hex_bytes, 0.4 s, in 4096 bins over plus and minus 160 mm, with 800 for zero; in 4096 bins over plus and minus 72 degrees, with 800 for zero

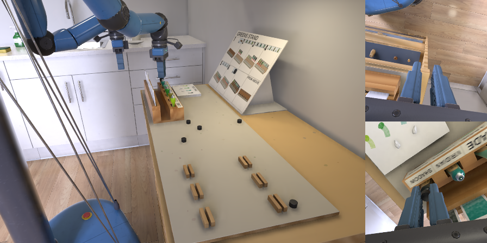R -104 285 1106, 0 100 0, -17 0 -99, 15. L -300 253 1159, 1 100 -1, -22 1 97, 19. Base. Camera 387, -1 43 90, 100 3 0

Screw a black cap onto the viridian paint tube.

7F480F800805802DACFFF800800800800800800CCA800800800
